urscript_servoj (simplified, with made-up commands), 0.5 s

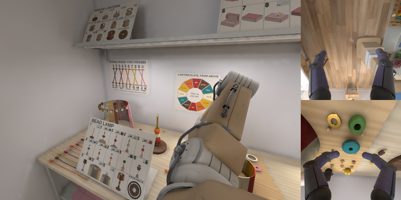R joints 38 125 -106 116 -17 -18 73, 15 -680 34, 2 -37 -93, 100 8 0, 54, tips 0 -36 134, 0 35 135. L joints 139 27 -137 75 -83 45 -148, 435 362 296, 0 0 -100, 0 -100 0, 126, tips 0 75 146, 0 -74 147. Torso joints 481. Base. Head -69 19. Camera 55 -89 593, 34 -88 -33, -93 -36 0
right: servoj([0.6703, 2.1798, -1.8568, 2.0316, -0.2995, -0.3078, 1.2811])
right: rq_move(145)
right: set_thumb([0.000, -0.036, 0.134])
right: set_index([0.000, 0.035, 0.135])
left: servoj([2.4284, 0.4733, -2.3929, 1.3027, -1.4573, 0.7825, -2.5779])
left: rq_move(0)
left: set_thumb([0.000, 0.075, 0.146])
left: set_index([0.000, -0.074, 0.147])
set_torso([0.481])
set_base([0.000, 0.000, 0.0000])
set_head([-1.1995, 0.3302])

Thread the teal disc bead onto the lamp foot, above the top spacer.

right: servoj([0.6866, 2.1307, -1.9076, 2.0075, -0.2625, -0.3353, 1.2780])
right: rq_move(144)
right: set_index([0.000, 0.035, 0.134])
set_head([-1.1995, 0.3330])
